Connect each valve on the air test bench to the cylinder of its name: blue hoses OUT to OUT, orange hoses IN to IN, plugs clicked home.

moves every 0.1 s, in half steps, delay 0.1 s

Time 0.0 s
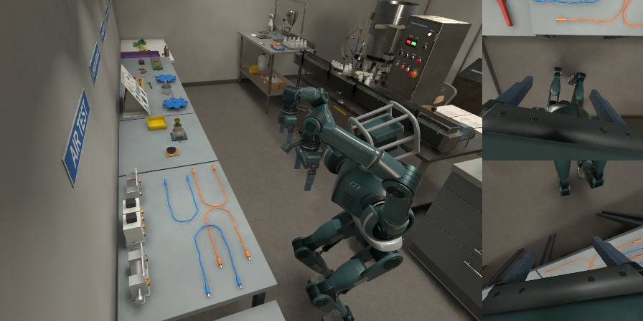C535 R561665525500600499512499401110e606636580 L563654438500600499488501599110e624625403

hold
R500496500 L500496500
R500486500e500486500 L500486500e500486500
R500472500e500470500 L500472500e500470500
R500460500e500460500 L500460500e500460500
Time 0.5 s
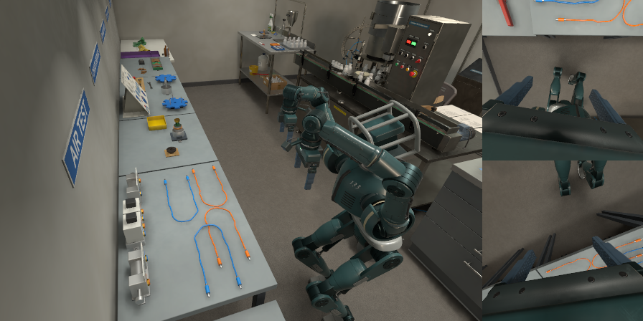C535 R561664525500600499512499401110e606635580 L563653438500600499488501599110e624624403

R500452500e500458498 L500452500e498458502
R500448500e500456496 L500448500e498458504
R500452500e500456498 L500452500e498458502
R500458500e500458500 L500458500e500458500
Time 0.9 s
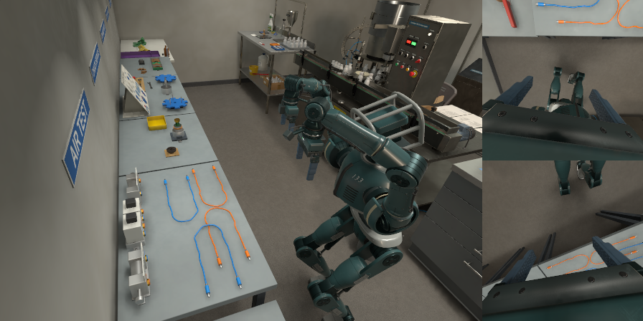C535 R561653525500600499512499401110e606626580 L563641438500600499488501599110e624615403

R500460500e500458500 L500460500e500458498
R500460500e500458500 L500460500e500458500
R500460500e500458500 L500460500e500458500
R500458500e500458500 L500458500e500458500
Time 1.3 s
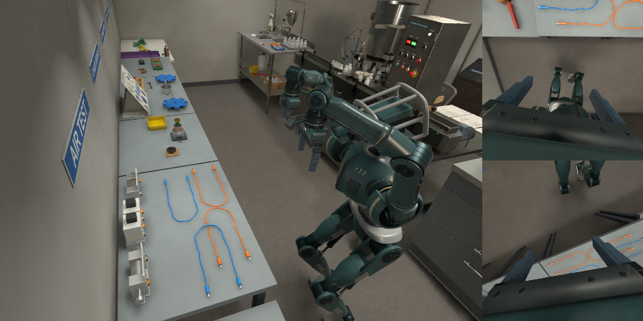C535 R561644525500600499512499401110e606617580 L563632438500600499488501599110e623606403

R500458500e500458500 L500458500e500458500
R500460500e500458502 L500460500e500458500
R500462500e500460502 L500462500e500458498
R500464500e500460502 L500462500e502458498
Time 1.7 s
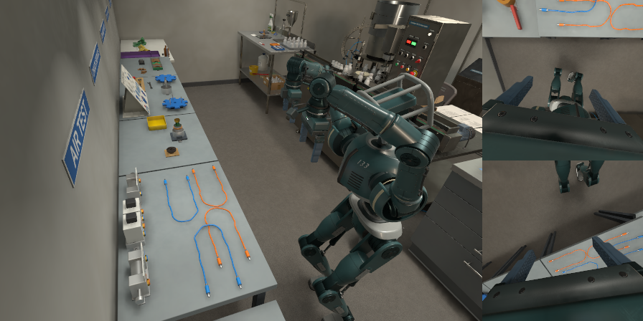C535 R561636525500600499512499401110e606608580 L563625438500600499488501599110e623597403

R500472500e500462504 L500470500e504460496
R500484500e500476504 L500484500e502474496
hold
hold
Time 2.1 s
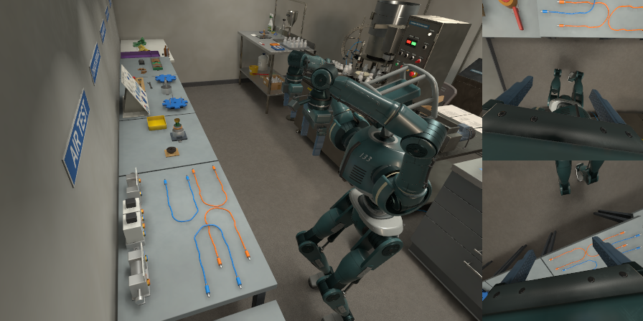C535 R561630525500600499512499401110e606600580 L563619438500600499488501599110e624589403

hold
hold
B501500501
B507500507
B518500518
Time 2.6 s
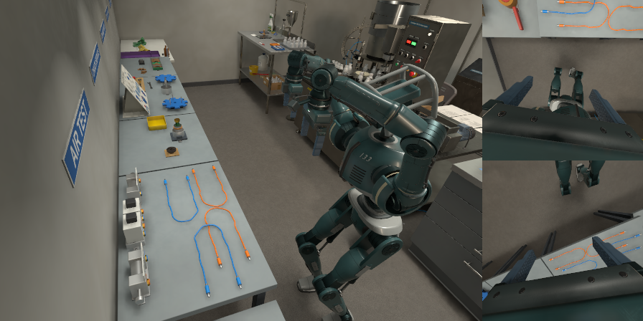C535 R561630525500600499512499401110e606601580 L563619438500600499488501599110e624589403

B531500531
B542500543
B552500552
B559500559
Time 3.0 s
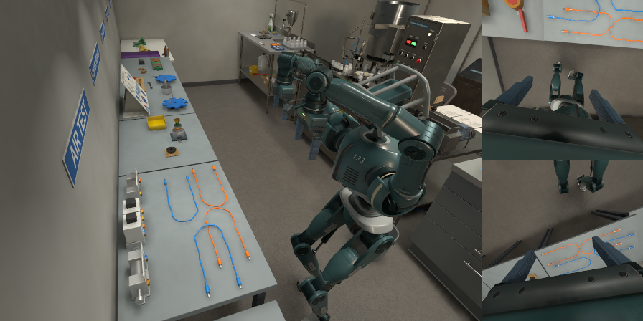C535 R547630516500600499520499402110e586601574 L556619429500600499480501598110e619589399

B563501563
B565502566
B565502566
B563502564
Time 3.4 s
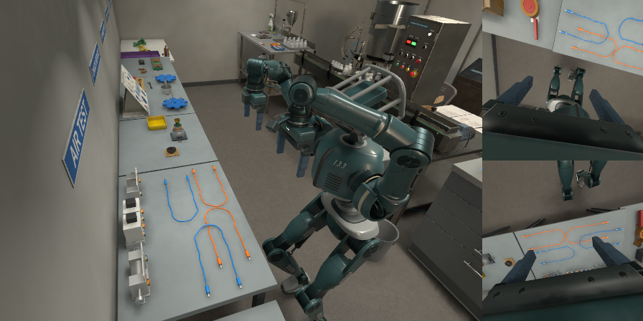C535 R516630491501600499538499407110e545601556 L541619407500600499462501593110e609589389

B559501560
L502500500 B551501552
B541500542
B531500532
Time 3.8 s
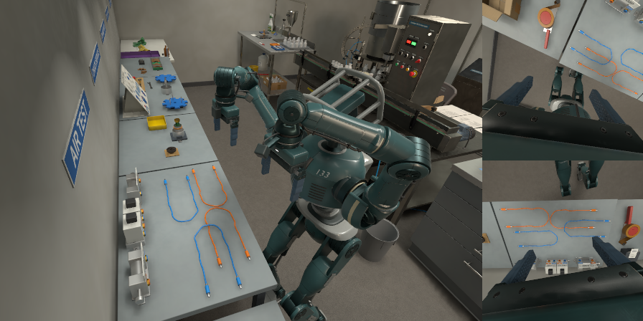C535 R494630464501600500552499415110e509601531 L532619386500600499448501585110e602589378

B519500520
hold
hold
hold
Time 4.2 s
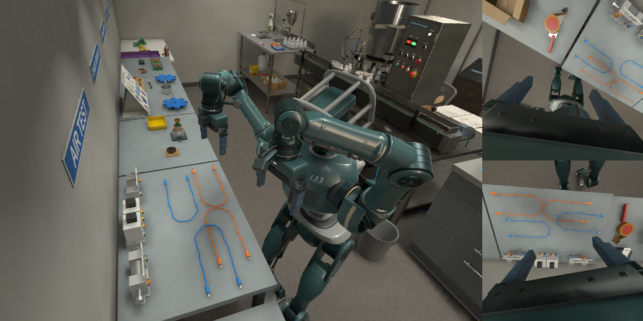C535 R485630449501600500559499419110e497601519 L529619374500600500441501581110e600589373

hold
hold
hold
hold
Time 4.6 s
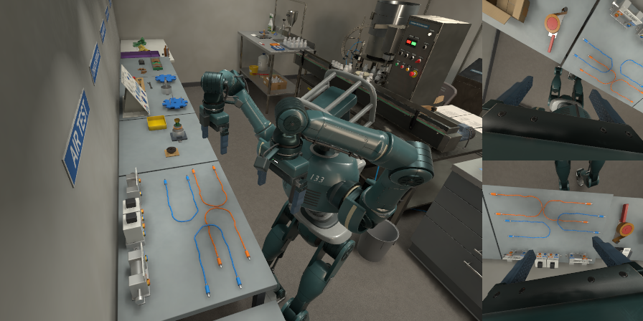C535 R486630450501600500559499419110e498601520 L530619375500600499441501581110e600589374

hold
hold
R501512494502506498497e490508497
R505524489502514498492e481514492
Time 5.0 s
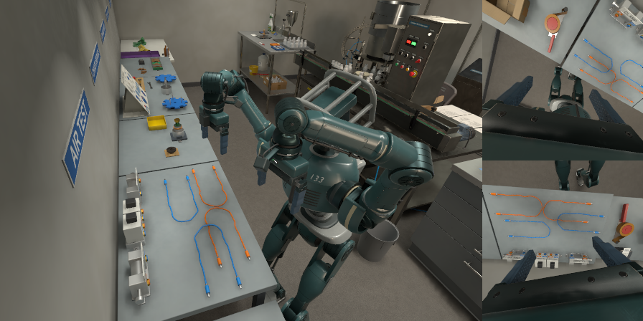C535 R486630450501600500559499419108e498601520 L530619374500600499441501581110e600589374

R508540481502522496500e483512490
R510552477503528494493e489504487
R511560473503532494500e492500483
R511564471503534492494e484508481
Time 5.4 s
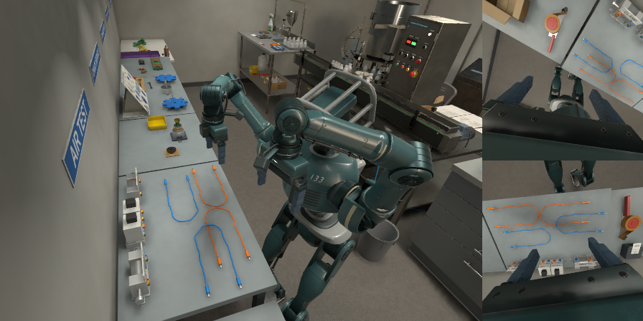C535 R487639446505600502544500410095e494603518 L530619375500600499441501581110e600589374

R513566471503536492500
R513564471501536492494
R513564471501536492500e480516482
R513564471499534490493e480516480
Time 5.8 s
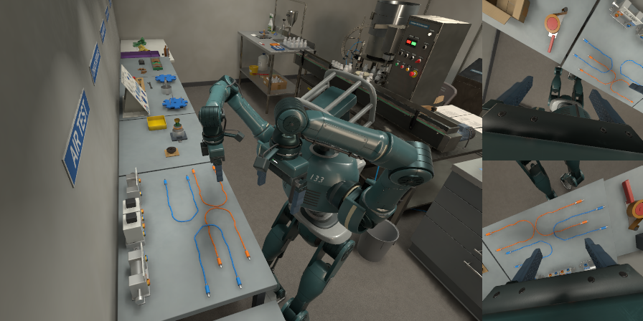C535 R490652440510599502521500402083e491604514 L530619374500600499441501581110e600589374

R513566469499534490500e480516482
R513566471499536490494e474524482
R513566471499536492500e474526482
R513564471499536492493e482520482
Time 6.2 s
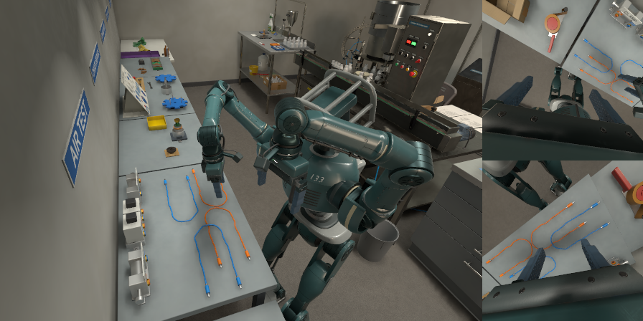C535 R493668433518598498492500400070e487608509 L530619374500600499441501581110e600589374

R511564469497536490500e488514481
R513566469497536490494e488512481
R513564471495536492500e484518481
R513564471495536492494e476530484
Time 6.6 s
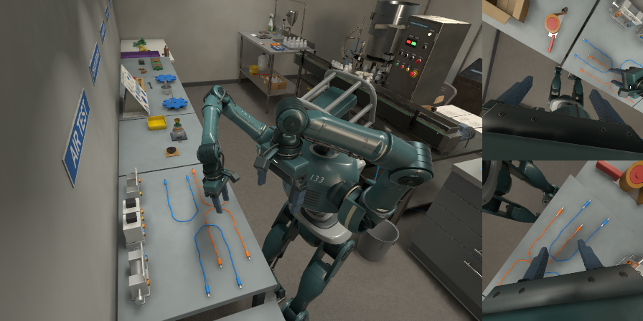C535 R495680427523597493469500405057e483612505 L530619374500600499441501581110e600589374

R511564471495534490500
R513566471495534490493
R513566469493536493500e482528482
R513564469493536495494e480532482
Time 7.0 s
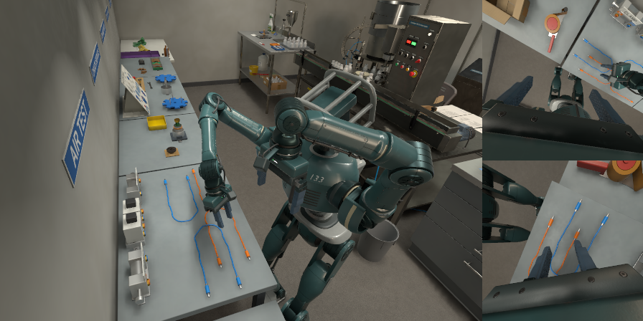C535 R498696420526595482443500418044e479617501 L530619375500600499441501581110e600589374

R511562471493536493500e480538482
R513564471493536493494e484534477
R513564469493536495500e485532471
R515564464493536495497e486534463
